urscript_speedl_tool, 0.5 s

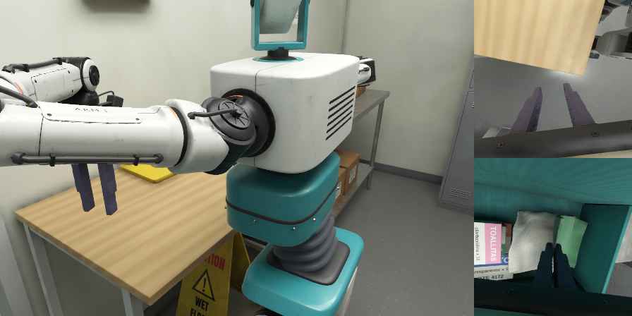R 215 473 1373, 22 92 31, 53 -38 76, 4. L -280 348 593, 0 100 0, 97 0 -26, 42. Base. Camera 536, 0 38 92, 100 1 0

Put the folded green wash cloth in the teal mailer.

speedl(in_tool([0.001, -0.057, -0.011, -0.07, 0.00, 0.00]), a=5) # right
rq_move(249) # right
speedl(in_tool([0.000, 0.000, 0.000, 0.00, 0.00, 0.00]), a=5) # left
rq_move(172) # left
set_base([0.000, 0.000, 0.000])
